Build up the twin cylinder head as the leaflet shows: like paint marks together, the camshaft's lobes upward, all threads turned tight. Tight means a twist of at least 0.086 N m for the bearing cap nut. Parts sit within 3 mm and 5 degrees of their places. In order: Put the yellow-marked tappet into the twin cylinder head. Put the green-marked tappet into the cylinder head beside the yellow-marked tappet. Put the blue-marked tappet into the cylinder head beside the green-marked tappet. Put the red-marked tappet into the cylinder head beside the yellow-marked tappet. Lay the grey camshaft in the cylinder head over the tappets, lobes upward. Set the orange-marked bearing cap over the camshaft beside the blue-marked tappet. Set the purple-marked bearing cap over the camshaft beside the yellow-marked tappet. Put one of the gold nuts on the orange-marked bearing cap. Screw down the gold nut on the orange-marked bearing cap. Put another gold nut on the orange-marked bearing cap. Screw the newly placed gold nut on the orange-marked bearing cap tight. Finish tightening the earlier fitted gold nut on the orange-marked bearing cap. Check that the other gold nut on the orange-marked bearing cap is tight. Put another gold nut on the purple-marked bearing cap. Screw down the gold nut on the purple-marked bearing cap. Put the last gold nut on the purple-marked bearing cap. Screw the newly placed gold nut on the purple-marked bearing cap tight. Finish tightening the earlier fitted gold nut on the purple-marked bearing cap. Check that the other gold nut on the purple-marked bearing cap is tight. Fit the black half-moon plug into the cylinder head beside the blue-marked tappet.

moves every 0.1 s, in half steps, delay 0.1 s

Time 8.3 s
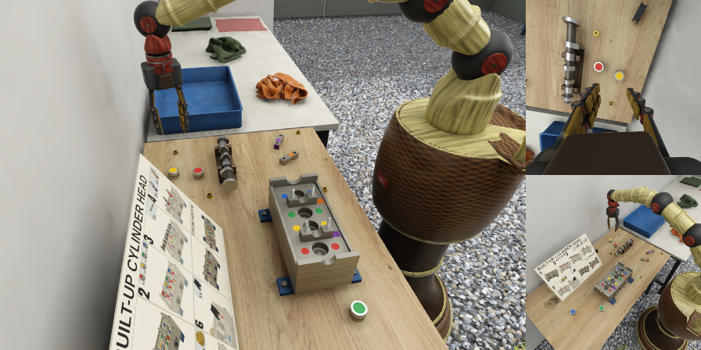C539 R439623455500600500409500458055e540523454

R502526499e490550500
R503526500e490550500
R503528500e490550500
R503528500e490550500
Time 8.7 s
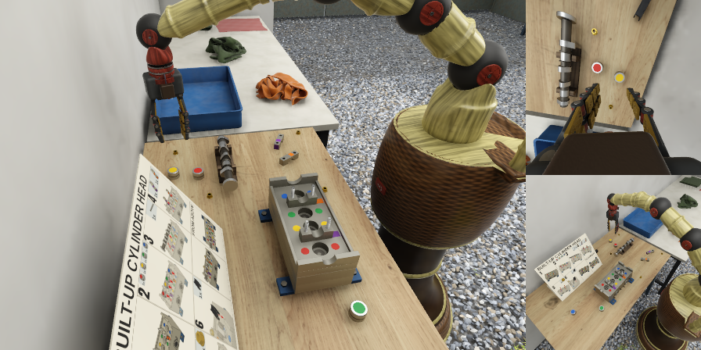C539 R439630455500600500409500458055e540530454

R503528500e490550500
R504524499e490548500
R504524499e492548499
R503526500e492550499
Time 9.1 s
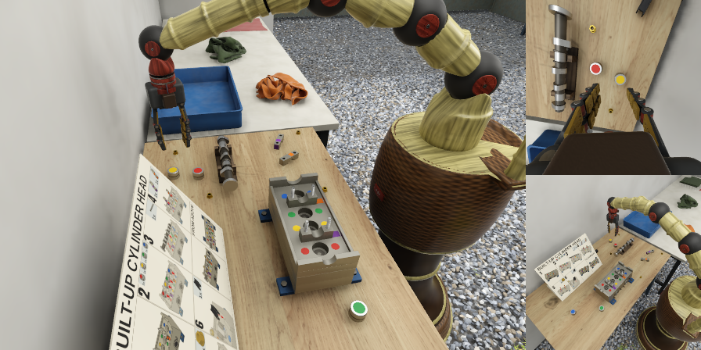C539 R439636455500600500409500458055e540536454

R503530500e490552500
R503528500e490550500
R503528500e490550500
R503528500e490550500
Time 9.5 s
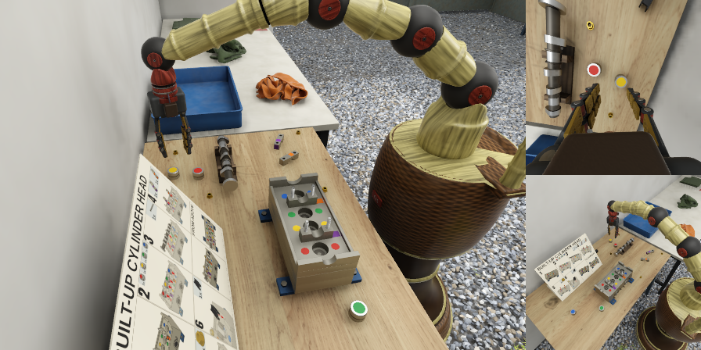C539 R439643455500600500409500458055e540543454

R503524500e492548499
R503518498e492546499
R503510498e492538499
R503500500
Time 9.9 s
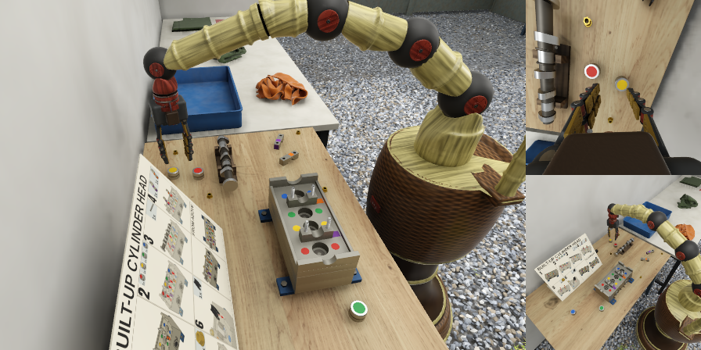C539 R439649455500600500409500458055e540549454

hold
R503496500
hold
hold
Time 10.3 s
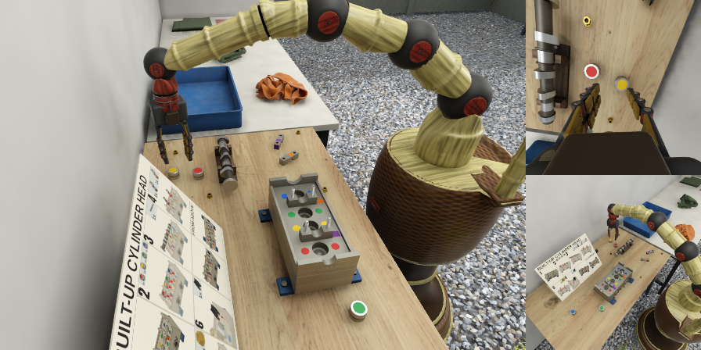C539 R439648455500600500409500458055e540550454

R503486500
R503478500
R502488503
R502508503
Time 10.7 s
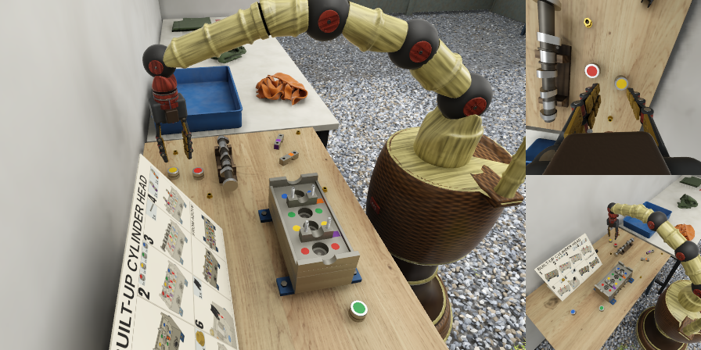C539 R438647455500600500409500458055e541549454

R501514502
R502510499
hold
hold
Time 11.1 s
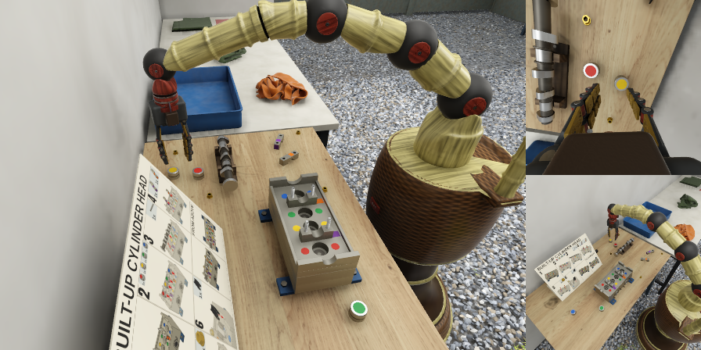C539 R438649455500600500409500458055e540551454

hold
hold
hold
R495504489500500500497
R487508479500500500495
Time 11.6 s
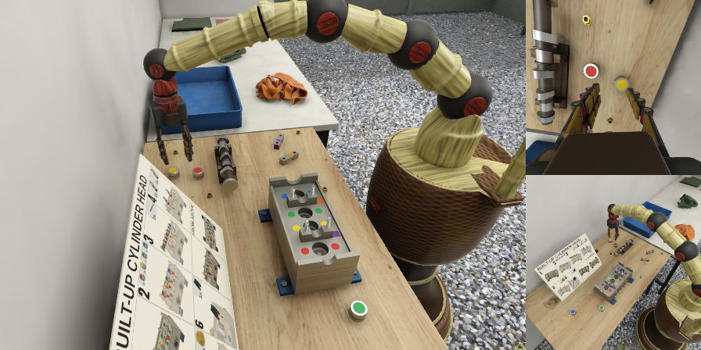C539 R438649455500600500409500458055e540551454

R486520478
R488526484
R496528491498500501500
R500520497
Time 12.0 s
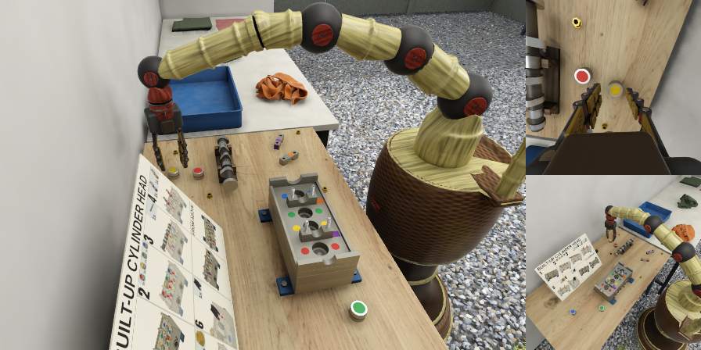C539 R435654451501600500409501458050e537557452

R503510500
hold
hold
R503496500500500500460
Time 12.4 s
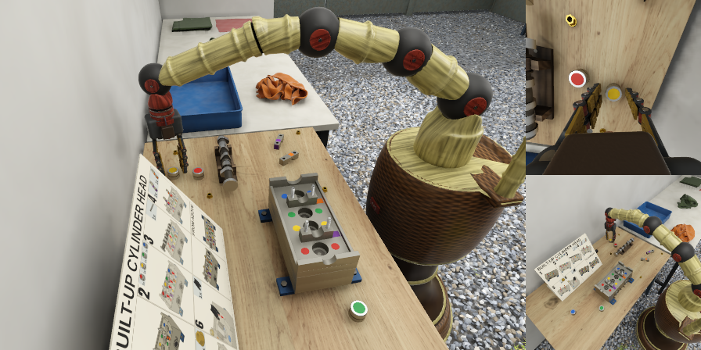C539 R435657451500600500409500458050e536558452

R503496500500500500460
R503496500500500500460
hold
R504496499500500500460
R504496499500500500460
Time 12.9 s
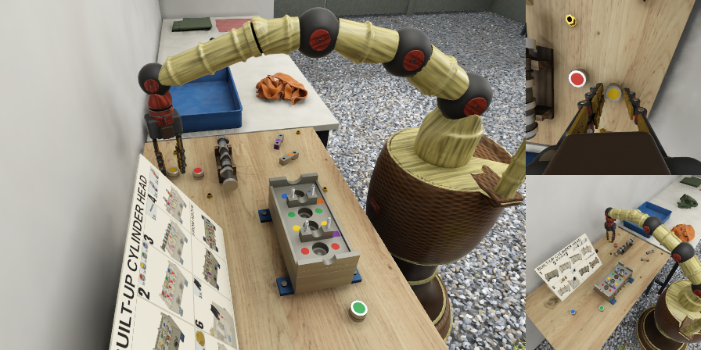C539 R435657451500600500409500458036e536559452

hold
hold
hold
hold
R504472499
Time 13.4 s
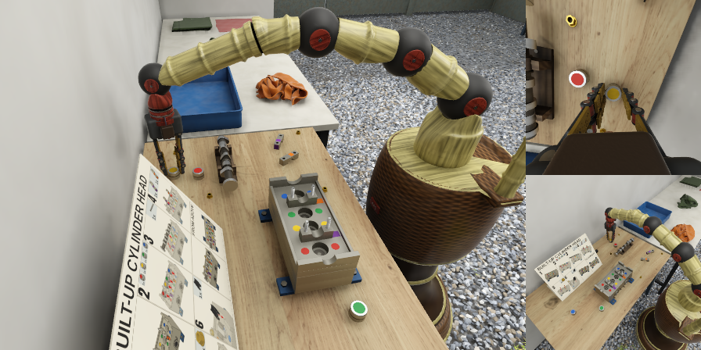C539 R435657451500600500409500458033e536559452

R509448496500500503500
R526434481500500510500
R547436466500500517500
R560442454499500523500
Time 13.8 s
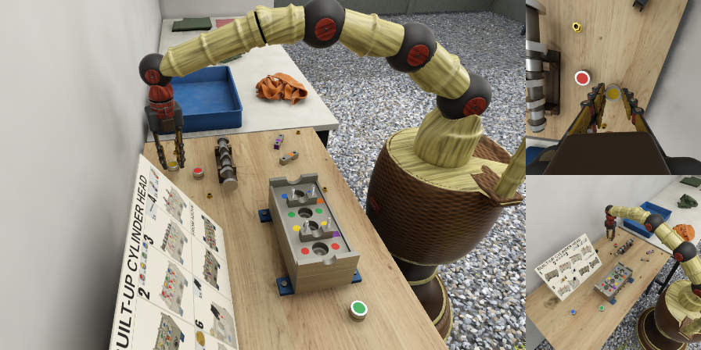C539 R437649449497600499409497458033e540550451

R568454448496500525500
R575464443494500526500
R580464439494500526500
R583460437493500528500
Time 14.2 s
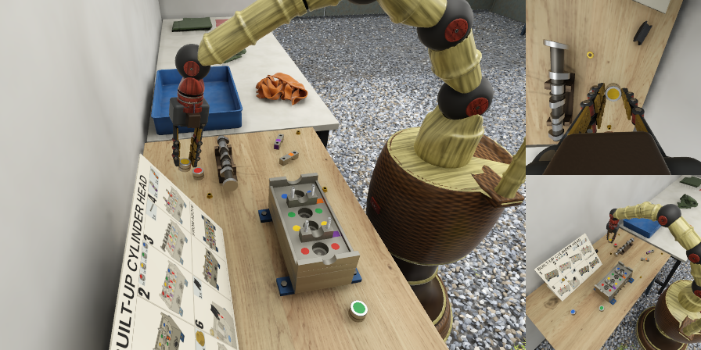C539 R450640438478598498411479459033e560526447

R583458437491500529500
R583458437492500526500
R583460437491498519500
R583462437491498511500
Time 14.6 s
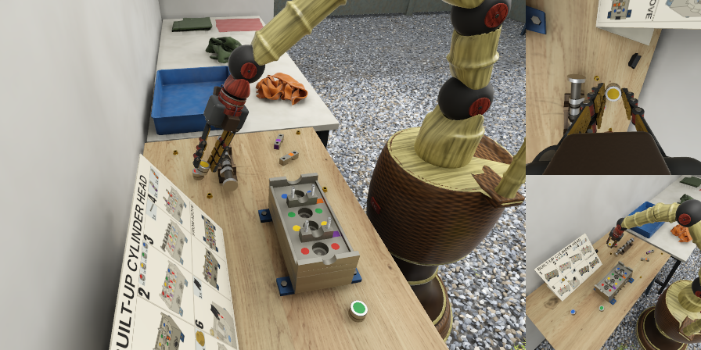C539 R468632424458590493418458460033e583510443

R583462437491498504500
R586462437492498496500
R586460437493498488500
R584460436497498480500
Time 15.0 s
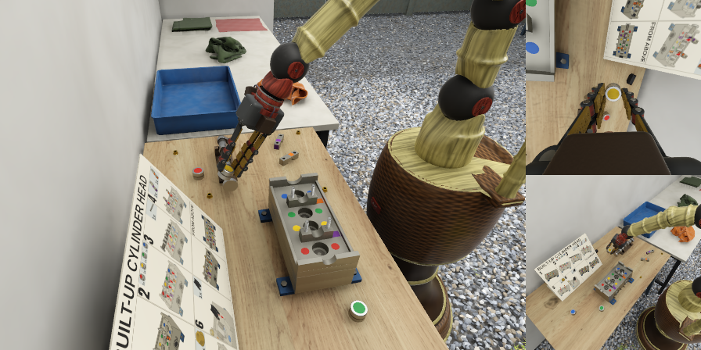C539 R483626412452587488421452462033e600503441

R584462436502498472500
R586464437504498468500
R587464436505498466500
R589468435508498467500
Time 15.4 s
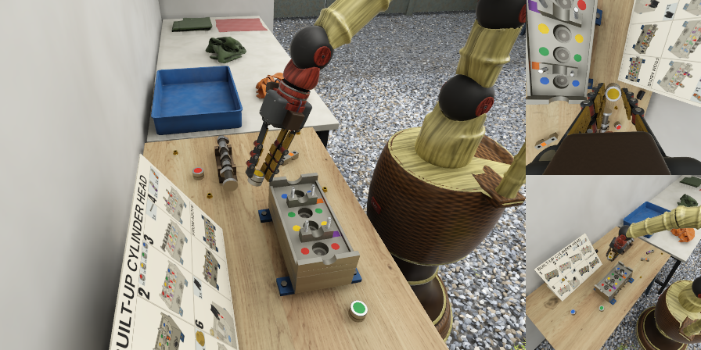C539 R503617396468594488414466461033e608499439

R589476435511498467500
R581486441510500470500
R567492453509500476500
R550498466509500481500
